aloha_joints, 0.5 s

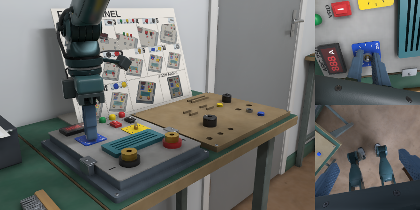R joints 113 26 -91 99 -68 95 -105, 412 -63 270, 0 0 -100, 0 -100 0, 110. L joints 37 108 -71 90 107 -59 83, 243 636 36, 0 -1 -100, -97 -23 0, 17. Torso joints 366. Base. Camera -337 581 269, 94 -14 -30, -15 -99 -1
[0.644, 1.891, -1.241, 1.571, 1.876, -1.022, 1.440, 0.15, 1.977, 0.447, -1.590, 1.734, -1.183, 1.664, -1.839, 1.00, 0.366, 0.000, 0.000, 0.000]

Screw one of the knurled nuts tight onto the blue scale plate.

[0.704, 1.883, -1.276, 1.572, 1.843, -1.042, 0.354, 0.00, 1.977, 0.447, -1.590, 1.734, -1.183, 1.664, -1.840, 1.00, 0.366, 0.000, 0.000, 0.000]
